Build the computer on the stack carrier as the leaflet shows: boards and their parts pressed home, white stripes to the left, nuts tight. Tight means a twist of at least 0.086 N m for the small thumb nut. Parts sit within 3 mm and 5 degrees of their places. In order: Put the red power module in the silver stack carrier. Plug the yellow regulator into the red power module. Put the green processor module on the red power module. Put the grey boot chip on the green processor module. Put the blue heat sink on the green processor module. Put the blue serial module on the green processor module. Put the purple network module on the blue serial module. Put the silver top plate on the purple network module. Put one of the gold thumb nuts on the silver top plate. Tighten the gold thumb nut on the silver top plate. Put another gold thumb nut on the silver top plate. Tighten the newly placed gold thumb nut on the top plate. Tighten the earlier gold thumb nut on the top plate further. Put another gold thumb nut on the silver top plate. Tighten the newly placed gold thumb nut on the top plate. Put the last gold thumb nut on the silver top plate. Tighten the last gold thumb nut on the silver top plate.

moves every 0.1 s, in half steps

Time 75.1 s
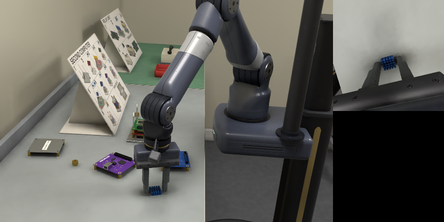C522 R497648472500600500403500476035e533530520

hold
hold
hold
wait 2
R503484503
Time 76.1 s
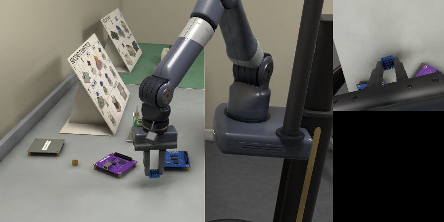C522 R495639483500600499402500480027e535523527

R486458604500512500500
R485458609501512502500
R484458608503510500500
R484458608502510499500
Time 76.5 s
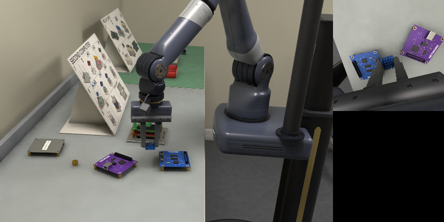C522 R491630506500600500401500488027e537513542

R485458609500512500500
R485458609501512502500
R484458608503512500500
R484458608502512499500
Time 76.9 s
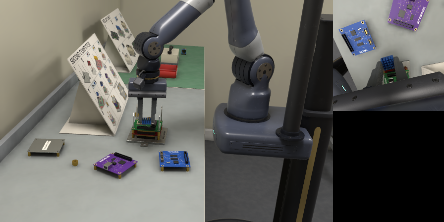C522 R488621530500600500400500497027e543506557

R484458608500510500500
R484460608500510500500
R484466608503512500500
R487504595503510500500
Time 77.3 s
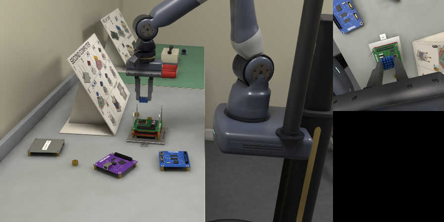C522 R484613553500600499400500506027e548503568

R489548573500508500500
R493580542
R497586512
R501570502
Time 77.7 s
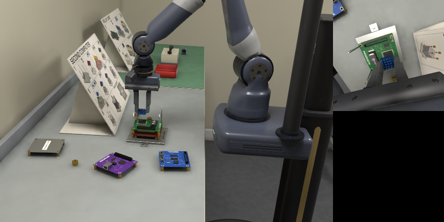C522 R483630560501600499400501509027e538506569

R500542500501500502500
R503520500
hold
hold
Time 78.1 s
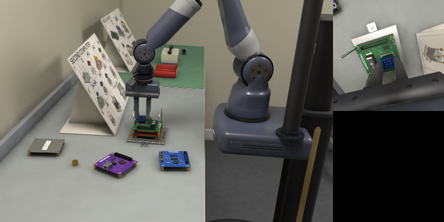C522 R483634560500600500400500509027e533509568

hold
R498502501
R497508500
R500512500
R503512500
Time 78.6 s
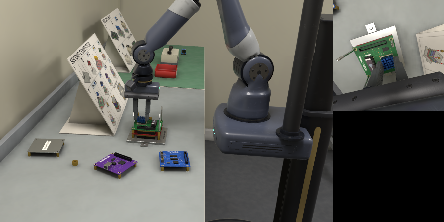C522 R483636560500600500400500509027e532509568

R501514502
R500516500
R500522500
R501530502
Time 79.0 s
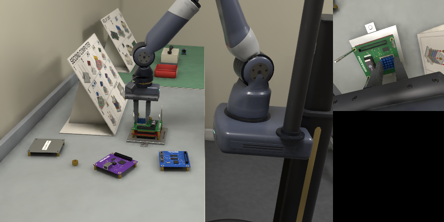C522 R483637560500600500400500509027e531510568

hold
R500526500
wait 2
R500516500
R500506500
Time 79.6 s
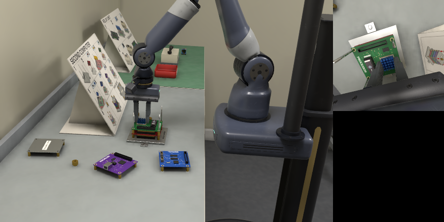C522 R483638560500600500400500509027e530510568

R500500500
R500496500
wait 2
R501498502
hold
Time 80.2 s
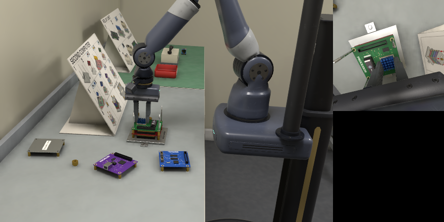C522 R483638560500600500400500509027e531510568

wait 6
R501498502500500500514
hold
hold
hold
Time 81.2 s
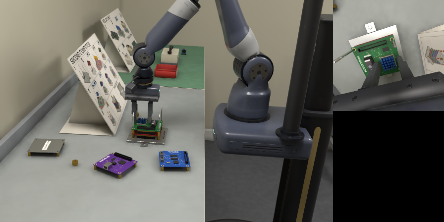C522 R483637560500600500400500509041e531510568

R501498502
R500486500
R500466500
R501440502
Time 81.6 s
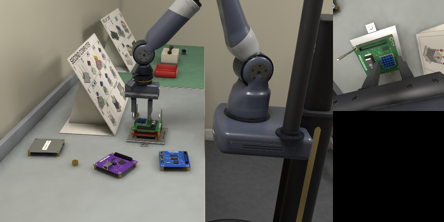C522 R483634560500600500400500509041e534509568

R503420500500498500540
R508408491500490500540
R516414475500474500540
R532456447500446500540
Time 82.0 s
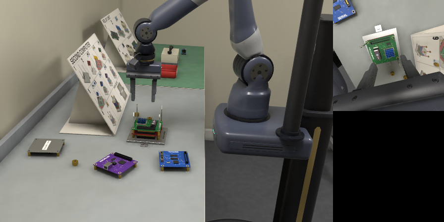C522 R484616558499600500400499499060e548503569

R544502421500422500540
R550528412499412498540
R550538412499410498532
R548542413500412500500
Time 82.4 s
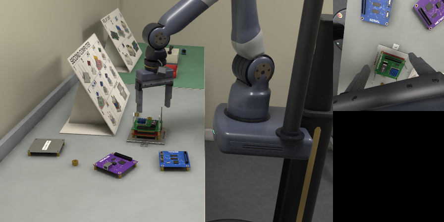C522 R494619539500600500420500440096e550502564

R550542412500412500500
R551542413499412498500
R549542414499412498500
R544540424499422498500
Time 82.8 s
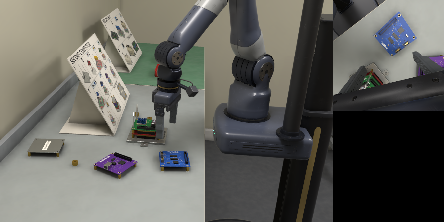C522 R505628520500600501474501403110e548505553

R537538437499434498500
R521534465497462500500
R509528485498486501500
R502514499
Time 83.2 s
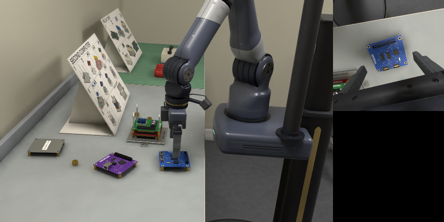C522 R510635511500600500506500400110e545508545

R501504502499500498500
hold
hold
R500508503
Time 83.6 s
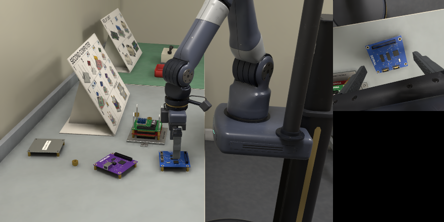C522 R510636511501600500506500400110e545509545

R501520504
R501534504
R501544504
R503538503
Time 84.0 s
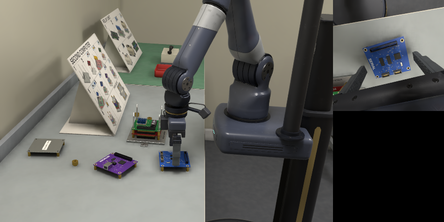C522 R510643512501600500506500400110e540512541

R501526502
R501512502
hold
hold
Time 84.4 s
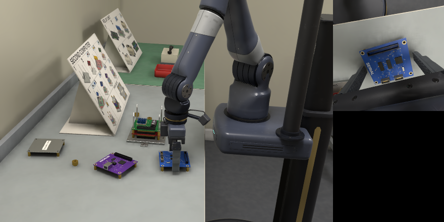C522 R510647512501600500506500400110e538514539

R500498503500500500474
hold
R501500502
hold
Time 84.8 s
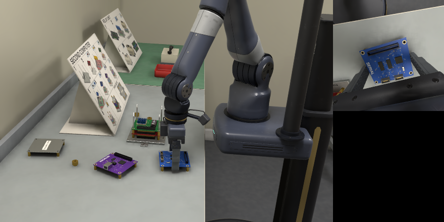C522 R510647512501600500506500400096e538514539

hold
hold
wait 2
R501486502
R500470503498502501500
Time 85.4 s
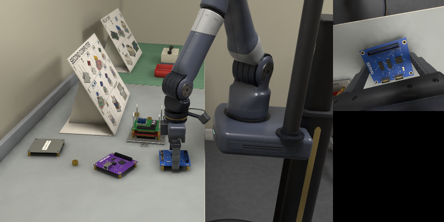C522 R510645511501600500506500400095e539513540

R496442511498510501500
R491420520500520500500
R481412541502540499500
R473416560502560499500
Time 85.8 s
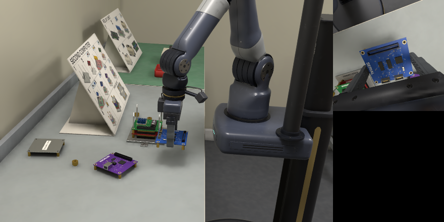C522 R507629518501600500483500401095e547506550

R468420572501572502500
R466426576501576502500
R464440580500582500500
R459454589500592500500
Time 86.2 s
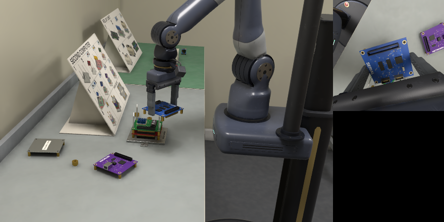C522 R499614535500600499429499430095e556501564

R457482593503594500500
R457506596503596500500
R457520591502594499500
R463524578500582500500
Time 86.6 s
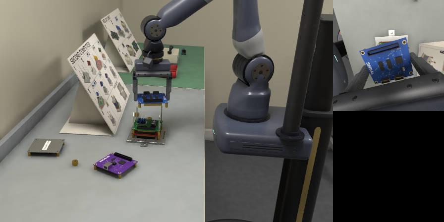C522 R490615554501600499400501493095e553501569

R478528549501550502500
R492528522501520502500
R499518506
hold
